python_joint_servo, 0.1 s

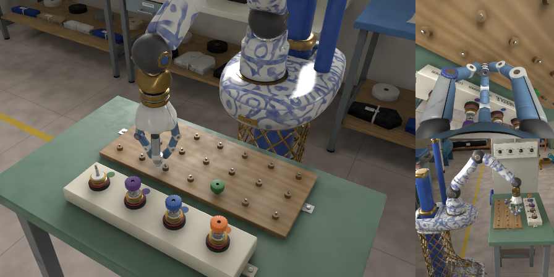R joints -6 34 -15 99 10 49 -105, 537 -45 926, 0 -1 -100, -4 100 -1, 16, tips 0 -16 146, 14 8 146, -14 8 146. Torso joints 542. Base. Camera 1065 374 1498, -69 -38 -62, -50 87 2
arm.servo_j([-0.111, 0.590, -0.265, 1.723, 0.179, 0.855, -1.836])
arm.gripper.move(0.016)
arm.move_thumb(0.000, -0.016, 0.146)
arm.move_index(0.014, 0.008, 0.146)
arm.move_middle(-0.014, 0.008, 0.146)
torso.move(0.542)
base.move(0.000, 0.000, 0.000)

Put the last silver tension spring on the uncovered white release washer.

arm.servo_j([-0.106, 0.553, -0.272, 1.646, 0.158, 0.966, -1.820])
arm.gripper.move(0.001)
arm.move_thumb(0.000, -0.011, 0.144)
arm.move_index(0.007, 0.004, 0.143)
arm.move_middle(-0.007, 0.004, 0.143)
